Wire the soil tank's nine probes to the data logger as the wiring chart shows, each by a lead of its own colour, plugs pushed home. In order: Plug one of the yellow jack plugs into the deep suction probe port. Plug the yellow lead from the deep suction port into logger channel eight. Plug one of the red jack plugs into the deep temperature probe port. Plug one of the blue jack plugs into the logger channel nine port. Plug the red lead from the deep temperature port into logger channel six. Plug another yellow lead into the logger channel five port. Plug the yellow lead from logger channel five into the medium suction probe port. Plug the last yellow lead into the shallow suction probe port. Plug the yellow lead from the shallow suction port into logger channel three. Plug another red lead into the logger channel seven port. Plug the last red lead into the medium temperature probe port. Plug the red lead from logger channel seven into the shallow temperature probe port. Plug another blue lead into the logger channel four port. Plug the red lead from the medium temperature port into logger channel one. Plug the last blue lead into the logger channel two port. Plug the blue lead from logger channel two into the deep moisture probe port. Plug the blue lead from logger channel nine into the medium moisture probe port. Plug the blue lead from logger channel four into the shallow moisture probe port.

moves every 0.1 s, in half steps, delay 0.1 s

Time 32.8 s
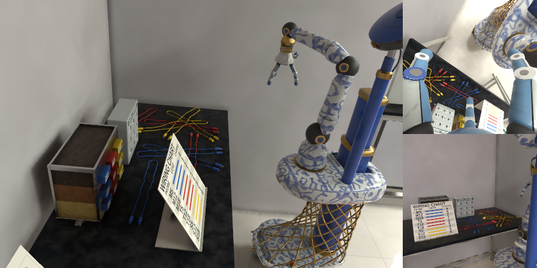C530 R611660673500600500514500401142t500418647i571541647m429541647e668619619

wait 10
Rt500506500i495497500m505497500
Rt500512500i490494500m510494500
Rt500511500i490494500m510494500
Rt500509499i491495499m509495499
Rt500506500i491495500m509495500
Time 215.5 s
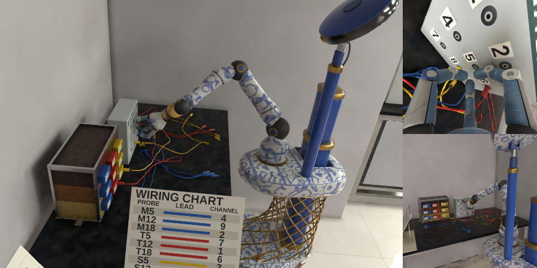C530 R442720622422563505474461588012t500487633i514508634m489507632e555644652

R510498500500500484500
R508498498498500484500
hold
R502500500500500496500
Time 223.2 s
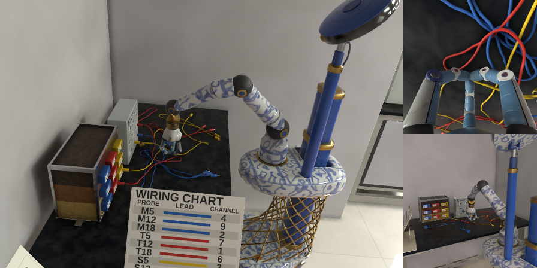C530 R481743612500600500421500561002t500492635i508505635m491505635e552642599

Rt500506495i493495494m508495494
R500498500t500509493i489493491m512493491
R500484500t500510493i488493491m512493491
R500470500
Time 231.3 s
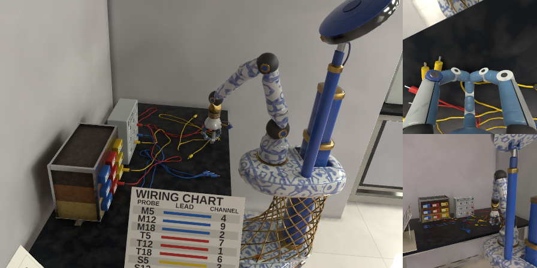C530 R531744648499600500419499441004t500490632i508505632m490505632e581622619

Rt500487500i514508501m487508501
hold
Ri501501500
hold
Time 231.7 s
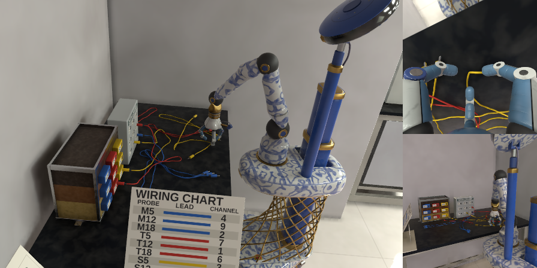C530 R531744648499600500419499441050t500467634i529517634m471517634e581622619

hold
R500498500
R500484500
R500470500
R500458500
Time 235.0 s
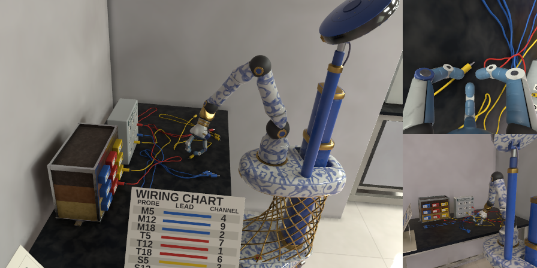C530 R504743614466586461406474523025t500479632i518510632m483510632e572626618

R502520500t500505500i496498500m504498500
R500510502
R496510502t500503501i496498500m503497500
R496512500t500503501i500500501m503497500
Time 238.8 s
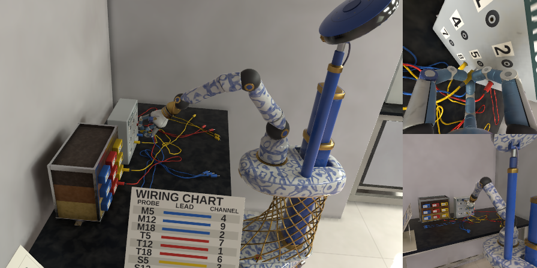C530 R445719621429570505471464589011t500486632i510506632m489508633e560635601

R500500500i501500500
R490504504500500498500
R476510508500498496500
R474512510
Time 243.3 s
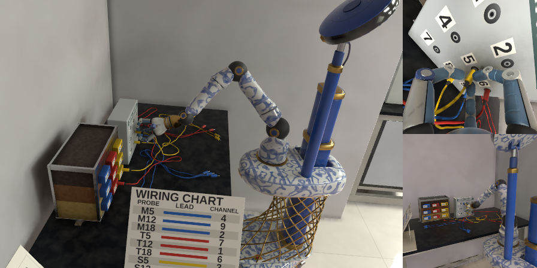C530 R439722623409541506485454587018t500481632i512507630m485511632e552643646

R502502500500500510500
hold
Ri501500501
Rt500503501i499499502m502498501
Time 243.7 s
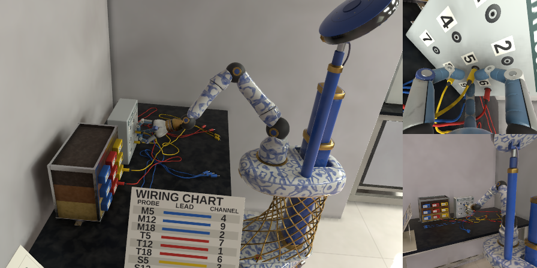C530 R439722623406535505488453587020t500482632i515509631m485510632e551646649

Rt500505501i497498501m504497500
Rm504497500
Rt500505500i499500500m505497500
Rt500504500i501500500m504497500
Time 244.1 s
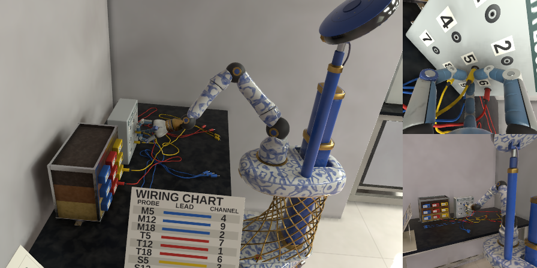C530 R439722623406534505488453587013t500486633i514508633m488507633e551646649

Rt500500499i499500499m501499499
Rt500505495i491495494m508495493
Rt500509493i486492490m513492489
R498500500t500510493i484491488m514492488
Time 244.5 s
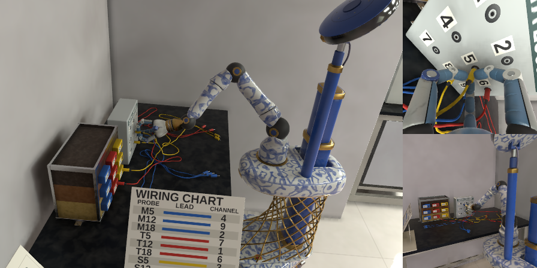C530 R439722623406534506488453587011t500488632i514508633m490506633e551646649

R494502500t500511492i482490486m515492487
R486502500t500512492i480489485m516491486
R480504500t500513491i479488483m518490485
R476504500t500514491i478488482m519490484
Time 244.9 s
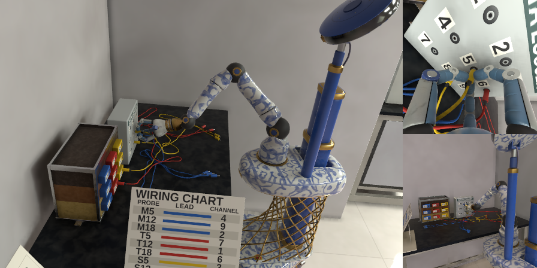C530 R438721623406534506488453587009t500489631i514508631m491505631e550646648

R472504500t500514490m519489483
R468506500
R464506502
R462506502i480488486
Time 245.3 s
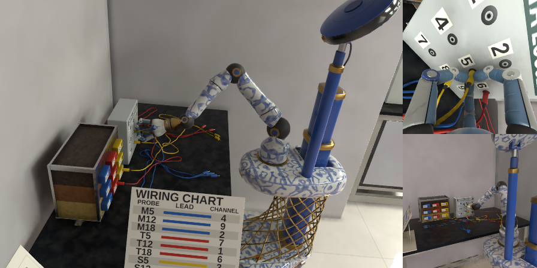C530 R436721623406534506488453587009t500489630i512508629m489504631e549648648

hold
Rt500511493i485491491m517493488
R484506500t500504498i495497498m507497497
R494506500t500499500i500500501m501500500
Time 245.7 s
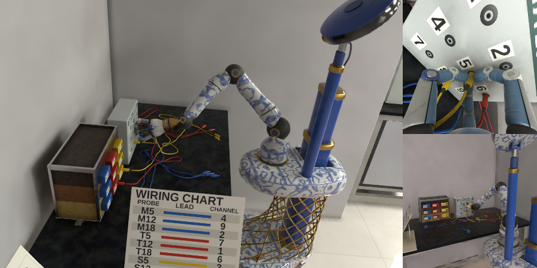C530 R435721623406533506488453587009t500489630i512508628m488503630e549648648

R502506500t500499500i501500500m500501500
R506504500t500498500i501501500m499501500
R506502500t500498500i502501500m498501500
Rt500497500i502501500m497501500
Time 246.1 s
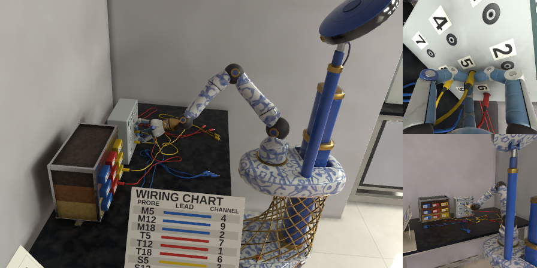C530 R436722623406534506488453587012t500487630i514509629m487505631e549647648

Ri502501500
Rt500496501i502501502m497503501
R502498500t500495502i503501503m497504501
R514494500t500492502i506502503m494506501
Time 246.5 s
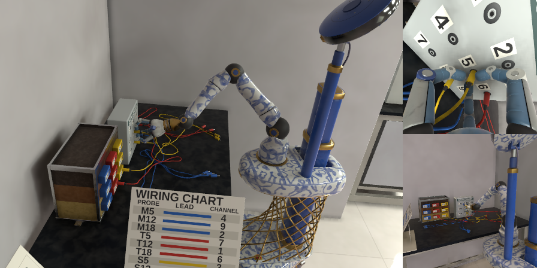C530 R437722623406534505488453587021t500482631i516511630m484507632e550647648

R526490498t500496501i503500502m497503501
R534488498t500493500i506503501m494505500
R536488498t500490502i509505502m490507502
R536486500m489507502
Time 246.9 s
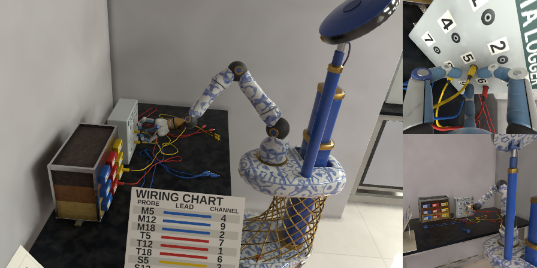C530 R442720623406534505488453587034t500475632i522512632m479512632e553644648

R538486500m494504501
R536488498t500498500m498501500
R530488498m501500500
R518494500
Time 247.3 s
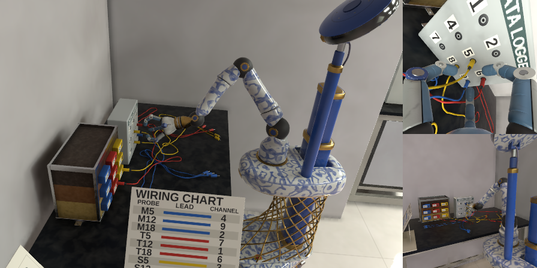C530 R451717622406534505488453587050t500467634i528516634m471517634e560637647

hold
hold
hold
R510498516500510496500t500503499i498499499m502498499
R522498534498522494500t500508499i493496499m507495499
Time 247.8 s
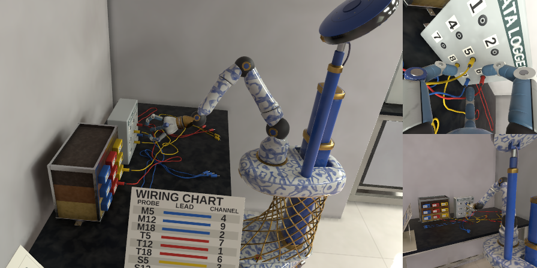C530 R452717622406534505488453587050t500467634i528516634m472517634e560637647

R534498552498534490500t500511499i490494499m510494499
R542500566496542486500i495497499m505497499e528474470
R551500578494550482500t500505500i495497500m505497500e530474472
R555498586492554482500t500504498i495497497m505497497
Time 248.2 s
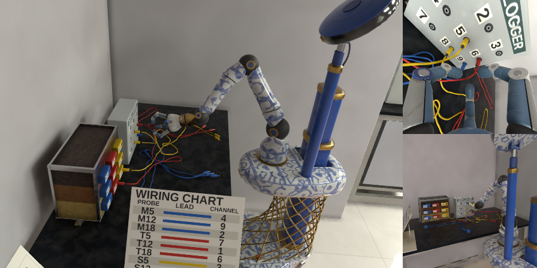C530 R460717635414543528507455589030t500478633i520512633m479512633e567631640

R555500586492556482500t500500499i498499500m502499500
R555500590490556484500t500502498i495497497m505497497
R555504590488556484500t500507496i489494493m511493493
R557506590486558486500t500500501i499500500m501499500
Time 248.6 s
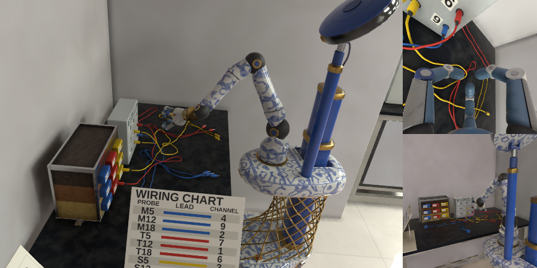C530 R471718652433554552532458585023t500480631i517509631m483510632e570628637

R555512592484558486500i504503503m496503503e498506520
R555516592484556488500i507504505e492510528
R555524594484556490500e488514532
R555528592482556492500m498501501
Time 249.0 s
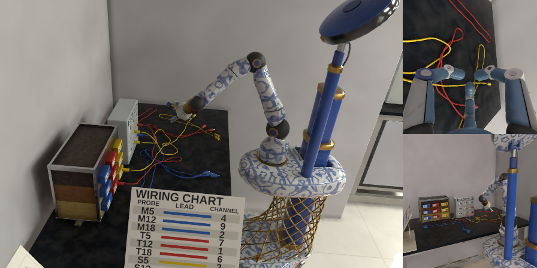C530 R486721673467567567564463568023t500480632i517510632m484510632e570629642

R555532594480556494500
R557534594482554496500
R557534594482554498500
R555534592482554500500
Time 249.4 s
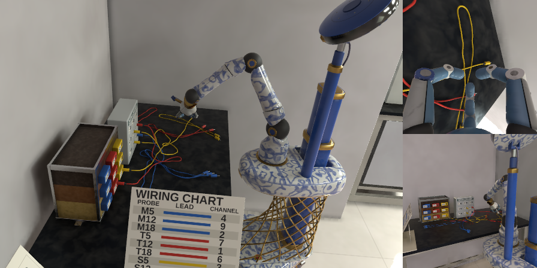C530 R499729692497577564585468542025t500480632i518510633m482510633e568634651

R553530586482548500500
R547528576484542502500
R536520558490532504500
R524514540494524502500
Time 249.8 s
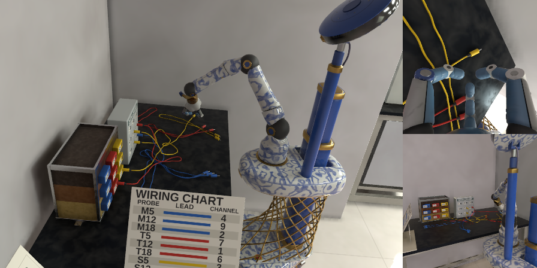C530 R511735709516584551595473515025t500480632i518510633m482510633e567639660

R512508520496512502500
R504502506
R502500500500500500500
hold
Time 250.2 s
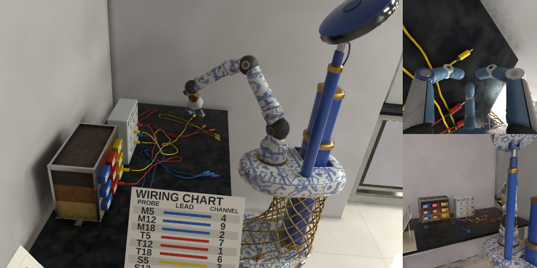C530 R513737713519586548596475508025t500480632i518510633m482510633e568640662

R498502502
R492512518500504500500
R484526534500508500500
R478536542500510500500
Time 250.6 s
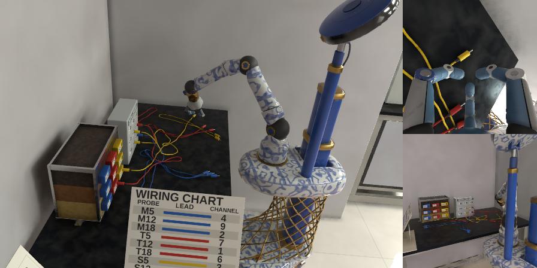C530 R512738714520586547596474507025t500480632i518510633m482510633e566641663

R480538538502508500500
R488538524502504500500
R496532508t500503500i498499500m502499500
R500518500t500505500i496498500m504497500
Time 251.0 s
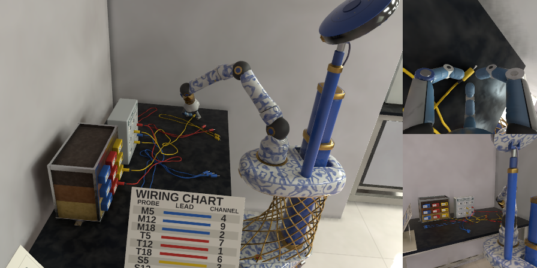C530 R509746722523586546596474501025t500480632i518510633m482510633e560650668

R500512500i496497500
R500512502t500504501i496497500m503496501
R502512502t500503501i499500500m503496501
Rt500500499i497498498m500498498
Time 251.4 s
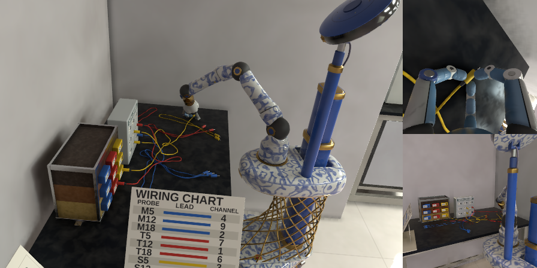C530 R509748722522586546597474501016t500485632i515509633m487510632e560651669

Rt500500498i495497497m501497497
R502512502
hold
Rm500498500
Ri498499500
R502508502
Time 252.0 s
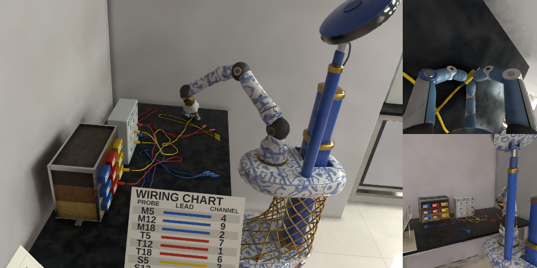C530 R509748722522586546597474501013t500486631i513507630m489509631e560651669

R502488500
R500464498
R494440482502494500500t500502500i498499500m501498499
R488436458502486500500t500501501i499500501m500499500e522462476
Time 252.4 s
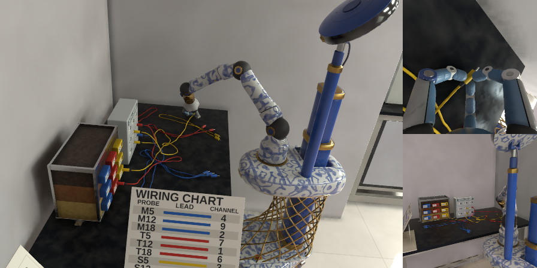C530 R508741720522586547597474502012t500485631i511507630m488508631e562648666

R477452424502474498500t500501500m501499500
R467472398504464498500i499500500
R461480382506460498500t500502499i499499500m502498499
R461480378504460498500
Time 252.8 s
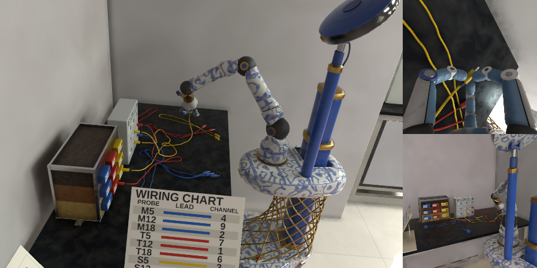C530 R502734704512584553594473521012t500485632i511507631m488508632e564641660

R461480380504458498500
R461480380504458498500t500502499i499499499m503498498
R461482380504460500500t500503499i498499499m503497498
R461482378504458500500
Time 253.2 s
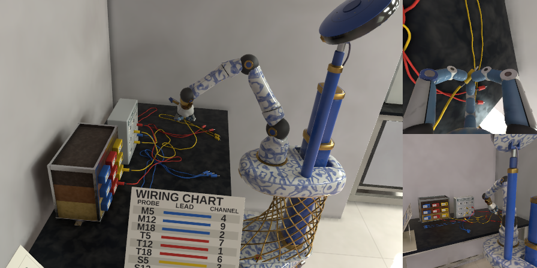C530 R492729675493581558581471551010t500486632i510506631m489508632e565634646

R463480382504458500500m503496497
R463480382504458502500t500503498m504496497e498492470
R463480382504460502500
R463482382504458502500m503496497
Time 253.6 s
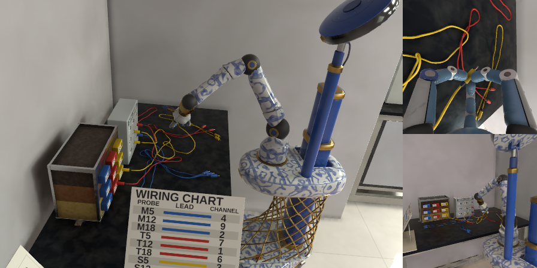C530 R484725653477579556564469570010t500486632i509505630m489508632e565632640

R461482382504458502500i500500501m502497498
R461480382504458502500m503496497
R461480380502458504500m502496498
R463480382502458504500
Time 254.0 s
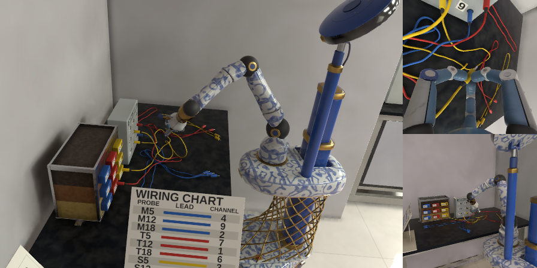C530 R474720624457577547537468587010t500486632i509505631m489508632e562632632

R463480384502458504500
R461480382502458504500i500500499e478514482
R463480384502458506500i499499499m503496497e474516482
R461480384502456506500
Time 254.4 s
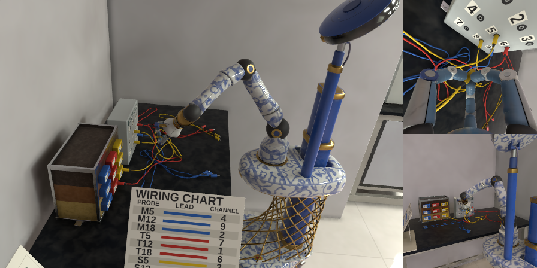C530 R465716599443575533510466594010t500486632i509505631m489508632e557635627

R461480384502456506500
R461480384502458506500
R459482388502458506500
R453490394500460506500
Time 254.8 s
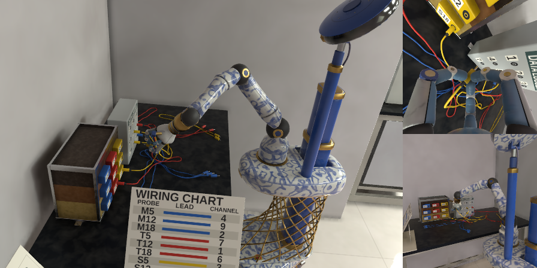C530 R456712574433572515482465592010t500486632i509505630m489508632e550640621

R443510424500470504500
R436526452500480504500
R444532480
R456530496
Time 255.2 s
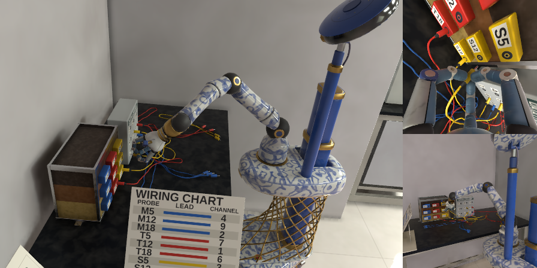C530 R445715562430571504469464588010t500486632i509505630m489508632e543647617

R476518502t500504498i500500501m503495497
hold
Rt500503498i501501501m502496498
hold
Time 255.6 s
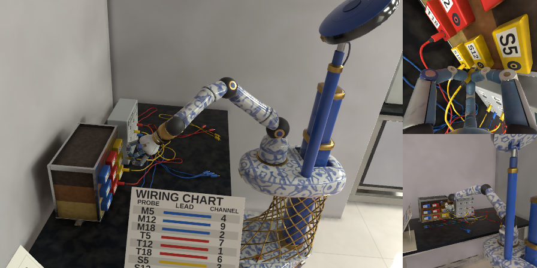C530 R441718562430571504469464588010t500486632i509505631m489508632e539652616

hold
hold
R500498502
R498498502
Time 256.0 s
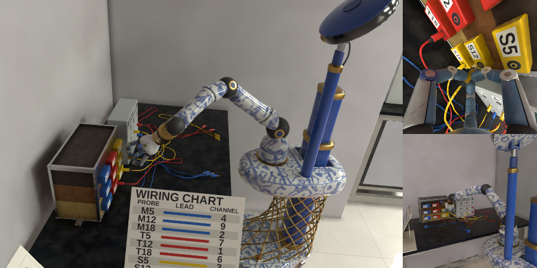C530 R441718562429571504469464588010t500486632i510506631m489508632e539652616

hold
hold
Rt500502498i501500501
hold
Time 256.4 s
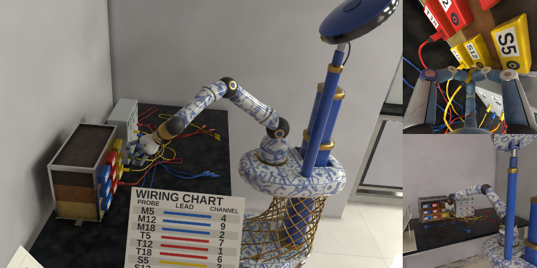C530 R440718562429571504469464588010t500486632i510506631m489508632e539652616

R496502502
R488506508498500498500m501496498
R484508510498500496500m502496498
R488510510
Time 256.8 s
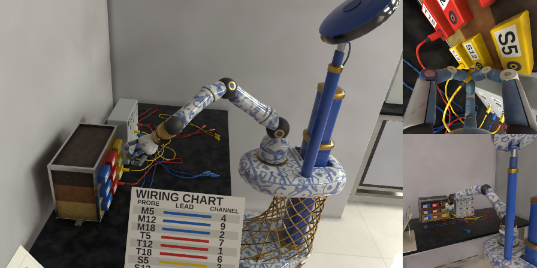C530 R438719564430572503468465588011t500486632i510506632m489508632e538654617

R494506506
R496500500i499500500
R494496498
R496496496
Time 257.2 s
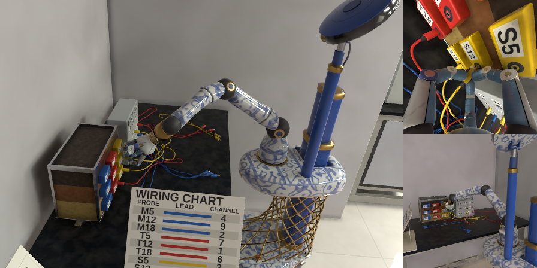C530 R437720564431572503468466588011t500485632i510506632m488508632e538655617

hold
R498498500
hold
hold
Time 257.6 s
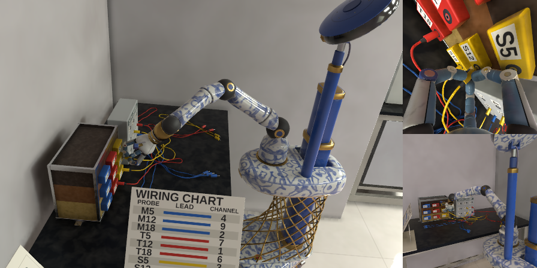C530 R437719564431572503468466588011t500485632i510506632m488507632e537655616

Rt500504498i499499499
R498500500500500502500t500506497i496497497m506495495
R498498498500500506500t500509495i492495494m511493492
R498498498500498510500t500510494i492495494m512492491
R496498498500498512500i494496496m512492490
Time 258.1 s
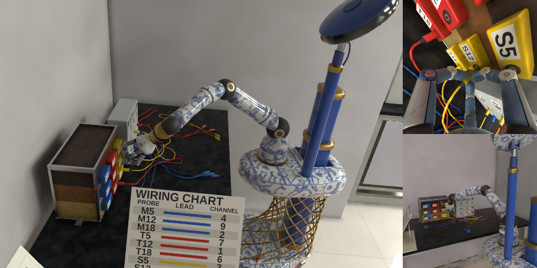C530 R437719564429570503469464588007t500486632i506504629m488508632e538654616

R496498498500500510500i497498499m512491490
R494496498500500510500t500510493i499499501
R494496498500500510500
R494496498500500512500
